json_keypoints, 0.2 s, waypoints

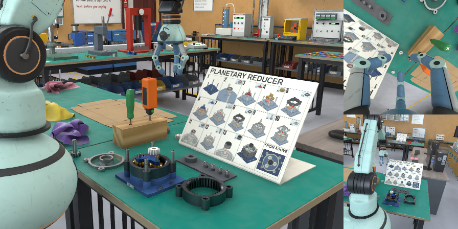R 528 74 269, 0 -3 -100, -4 100 -3, 49, tips 0 -32 146, 28 16 146, -29 16 146. Base. Camera -257 -825 452, 63 73 -27, 75 -66 0
{"arm": {"points": [528.4, 78.3, 388.5, 529.4, 39.8, 269.7, 526.4, 108.8, 267.4], "thumb": [0.0, -32.4, 146.2], "index": [28.1, 16.1, 146.2], "middle": [-28.6, 16.2, 146.3]}, "base": [0.0, 0.0, 0.000]}

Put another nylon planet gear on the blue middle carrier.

{"arm": {"points": [619.0, 143.0, 344.7, 630.6, 106.6, 225.9, 609.4, 171.5, 223.6], "thumb": [0.0, -33.1, 146.1], "index": [27.3, 16.6, 146.1], "middle": [-28.0, 16.5, 146.3]}, "base": [-0.3, -0.1, 0.000]}
